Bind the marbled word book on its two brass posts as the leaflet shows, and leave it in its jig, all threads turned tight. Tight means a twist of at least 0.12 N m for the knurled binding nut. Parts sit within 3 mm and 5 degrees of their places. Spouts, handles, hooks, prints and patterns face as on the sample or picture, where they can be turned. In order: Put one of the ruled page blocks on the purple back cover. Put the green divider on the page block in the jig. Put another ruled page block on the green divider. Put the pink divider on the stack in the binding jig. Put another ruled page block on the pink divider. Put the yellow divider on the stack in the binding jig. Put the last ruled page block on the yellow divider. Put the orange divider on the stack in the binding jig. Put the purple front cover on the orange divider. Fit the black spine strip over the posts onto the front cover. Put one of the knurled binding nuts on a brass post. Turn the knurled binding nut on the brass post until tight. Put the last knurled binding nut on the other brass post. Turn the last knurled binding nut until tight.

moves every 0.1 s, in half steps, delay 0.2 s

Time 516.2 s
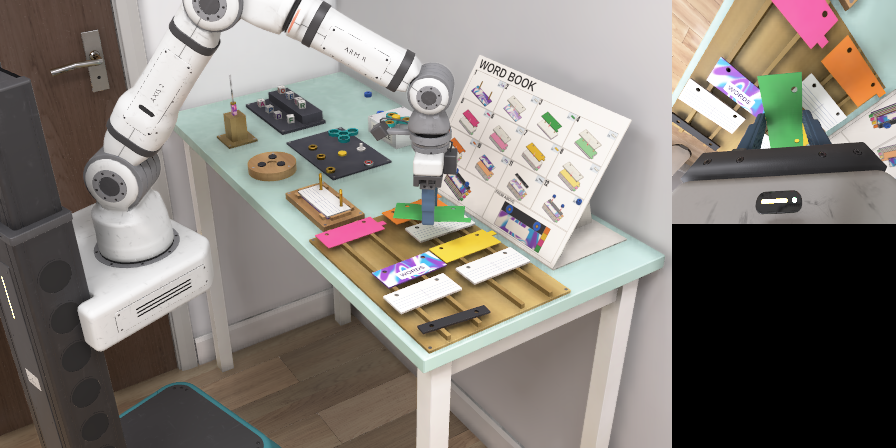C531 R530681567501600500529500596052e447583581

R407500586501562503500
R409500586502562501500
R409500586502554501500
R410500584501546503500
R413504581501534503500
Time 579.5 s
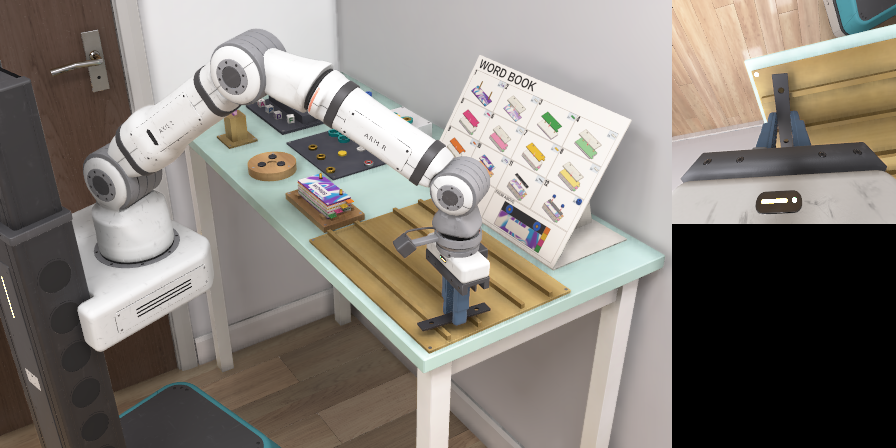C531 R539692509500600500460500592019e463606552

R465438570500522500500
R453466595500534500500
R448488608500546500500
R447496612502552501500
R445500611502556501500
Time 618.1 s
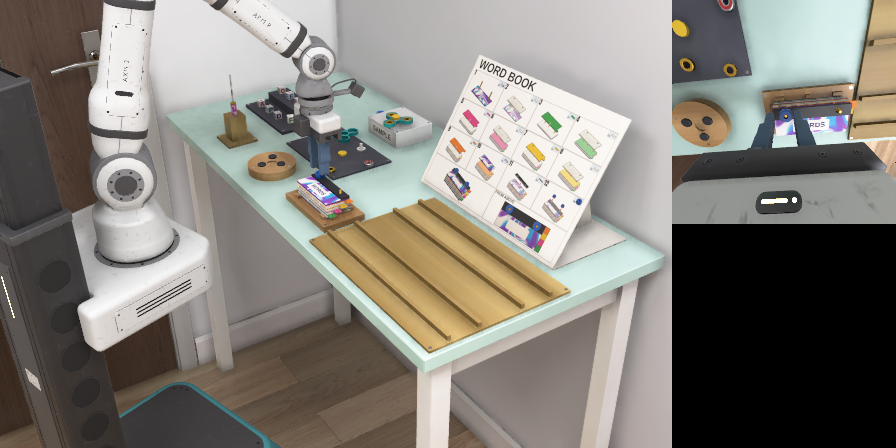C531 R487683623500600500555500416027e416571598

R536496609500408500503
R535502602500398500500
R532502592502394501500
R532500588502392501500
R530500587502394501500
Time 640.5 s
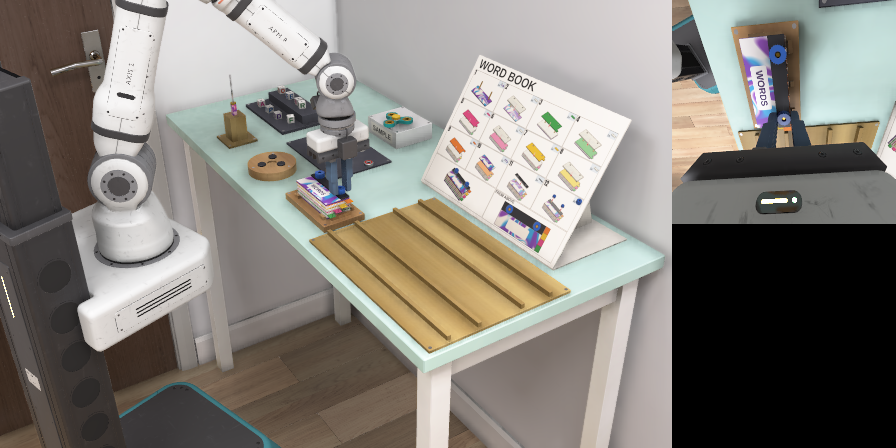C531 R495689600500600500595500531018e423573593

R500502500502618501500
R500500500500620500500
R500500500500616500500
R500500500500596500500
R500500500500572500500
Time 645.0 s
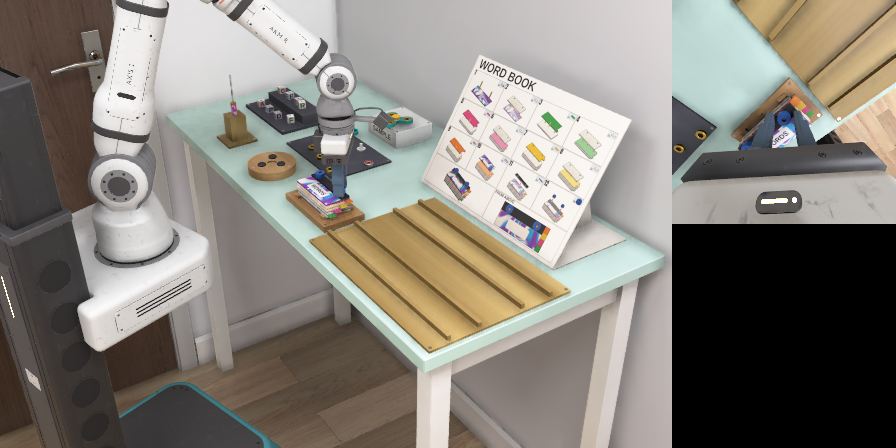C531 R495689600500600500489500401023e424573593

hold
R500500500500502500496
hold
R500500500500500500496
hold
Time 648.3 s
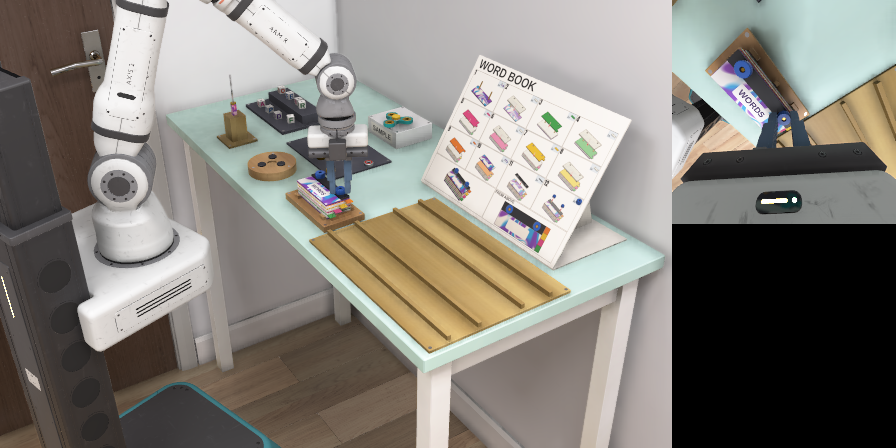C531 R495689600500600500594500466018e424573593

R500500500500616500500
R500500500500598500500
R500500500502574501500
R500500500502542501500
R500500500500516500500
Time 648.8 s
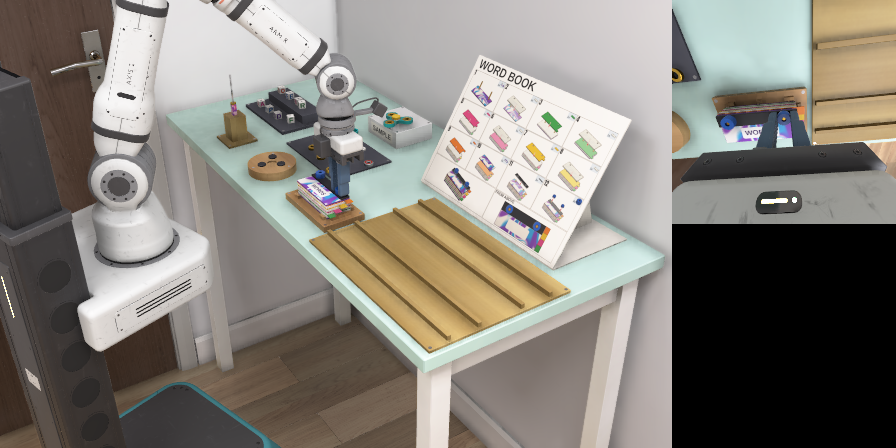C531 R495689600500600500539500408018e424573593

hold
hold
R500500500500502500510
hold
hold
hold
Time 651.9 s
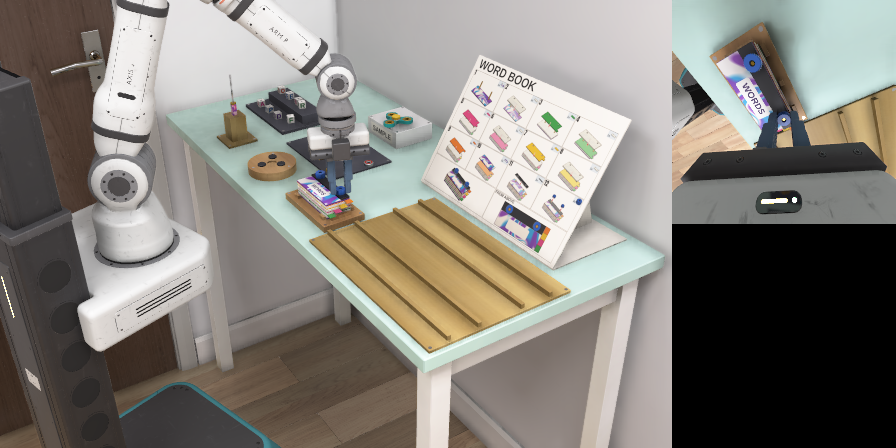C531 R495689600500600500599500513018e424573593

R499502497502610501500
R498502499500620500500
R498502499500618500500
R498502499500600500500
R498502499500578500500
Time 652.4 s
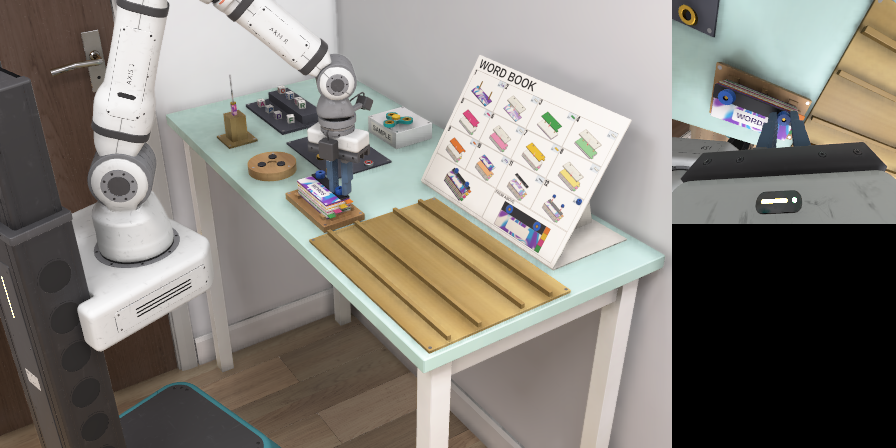C531 R495689600500600500572500430018e424573593

R500502500500546500505
hold
hold
hold
R500502500500502500500
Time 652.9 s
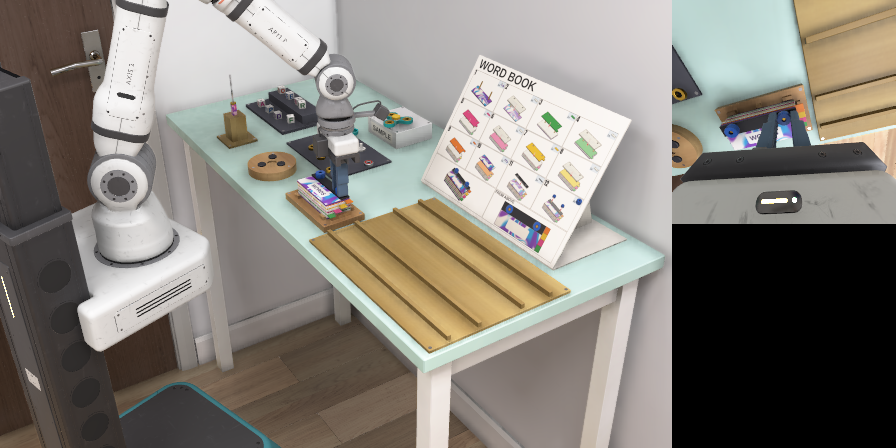C531 R495689600500600500533500406018e424573593

hold
hold
R500502500500500500510
R500502500500500500509
hold
hold
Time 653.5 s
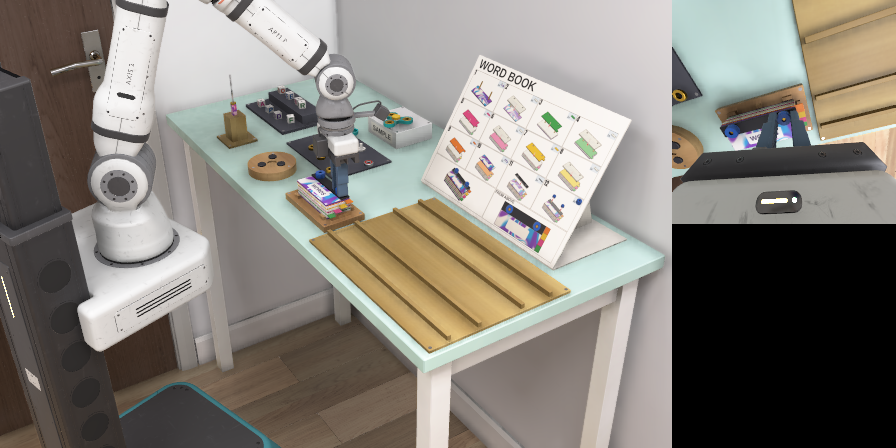C531 R495689600501600500532500405020e424573593

hold
hold
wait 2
R500480500500500500503
R500456500500500500520
R500426500
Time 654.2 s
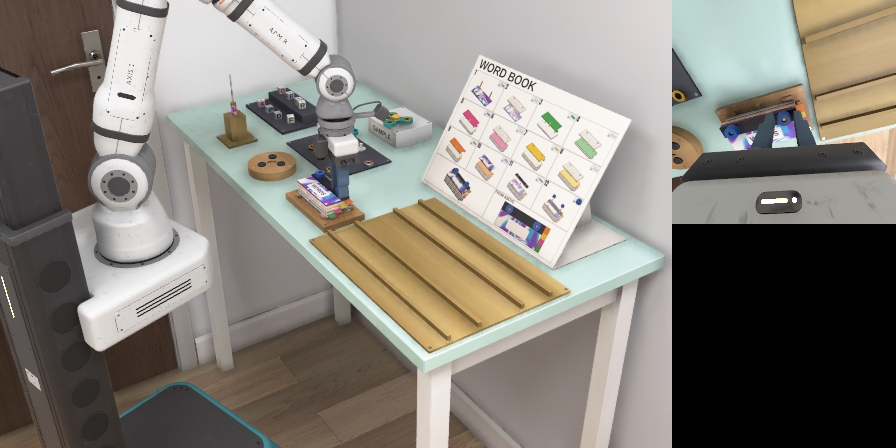C531 R495688600500600500532500405027e423573593

R500406500499500502534
R500396500
R500400500500500500523
R500422500
R500448500
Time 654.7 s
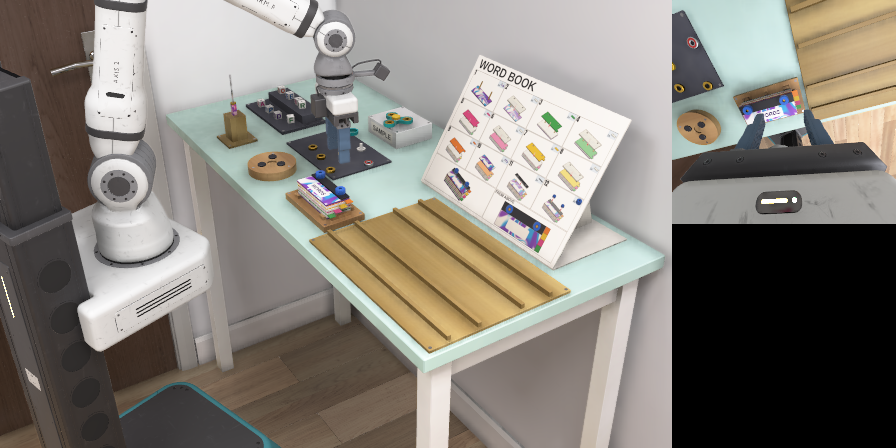C531 R495664600500600500532500405065e410570592

R502476501
hold
hold
hold
hold
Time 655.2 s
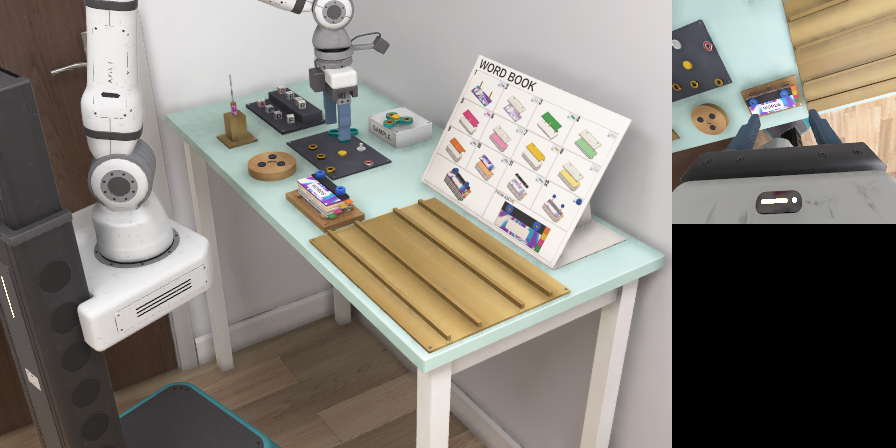C531 R495657600500600500532500405070e408570591

hold
hold
hold
hold
hold
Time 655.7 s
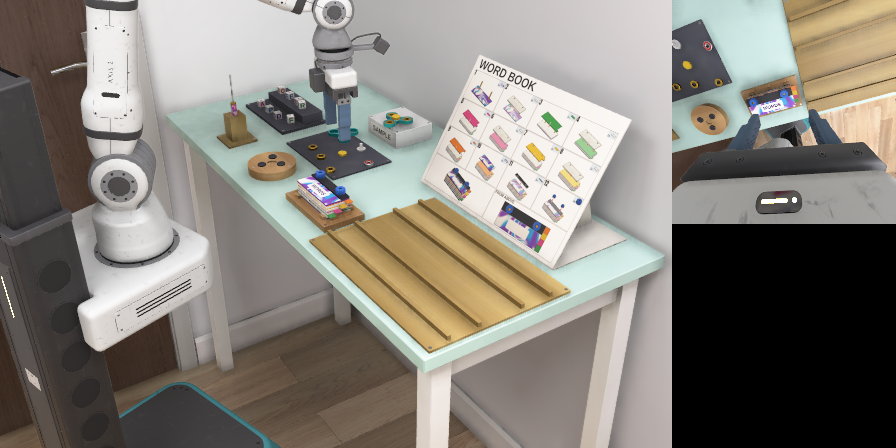C531 R495657600500600500532500405070e408570591

hold
hold
hold
hold
hold
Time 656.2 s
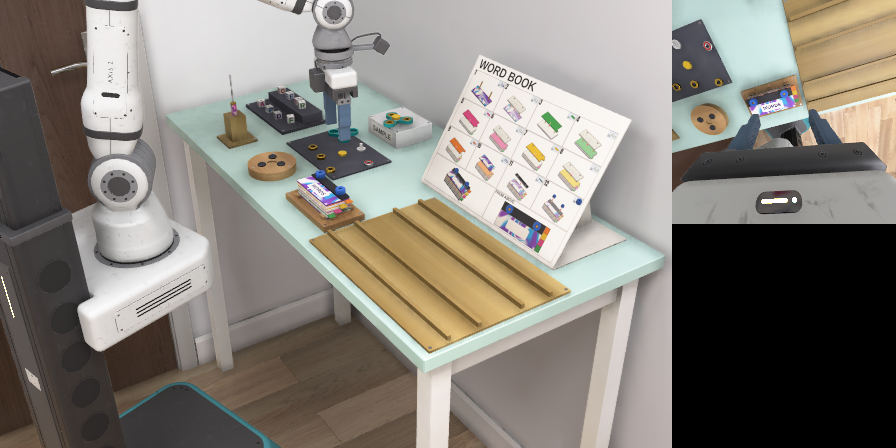C531 R495657600500600500532500405070e408570591

done
